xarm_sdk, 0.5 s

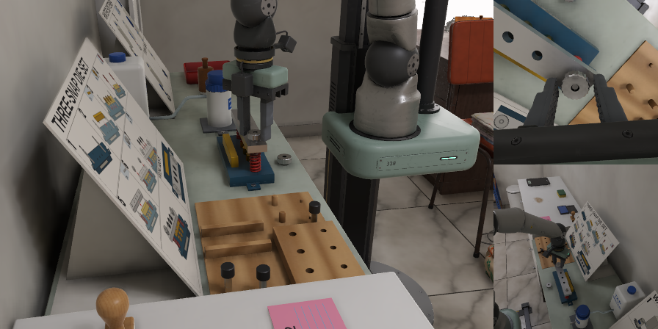R 254 -352 73, 1 0 -100, 75 66 1, 37. Camera 1103 -512 421, -89 15 -43, 17 98 -1
arm.set_servo_cartesian([253.8, -352.5, 72.7, 179.5, 0.4, 131.1])
arm.set_gripper_position(285)

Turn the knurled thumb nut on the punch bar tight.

arm.set_servo_cartesian([253.4, -352.3, 72.7, 180.0, 0.7, 183.7])
